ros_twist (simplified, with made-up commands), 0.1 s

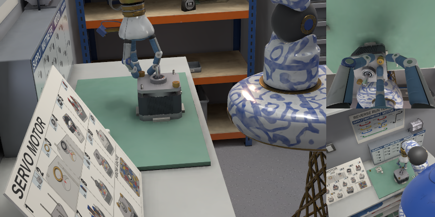R 449 -44 114, -5 7 -100, -63 -78 -2, 30, tips 0 -24 146, 19 11 146, -20 10 146. Base. Camera 451 1180 583, -4 -90 -43, -100 7 -5

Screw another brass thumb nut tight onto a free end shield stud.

twist: {linear: {x: 0.002, y: -0.002, z: 0.006}, angular: {x: 0.16, y: -0.07, z: 1.55}}
gripper: {position: 0.030}
thumb: {thumb_x: 0.000, thumb_y: 0.000, thumb_z: 0.000}
index: {index_x: 0.000, index_y: 0.000, index_z: 0.000}
middle: {middle_x: 0.000, middle_y: 0.000, middle_z: 0.000}
cmd_vel: {linear: {x: 0.000, y: 0.000}, angular: {z: 0.00}}
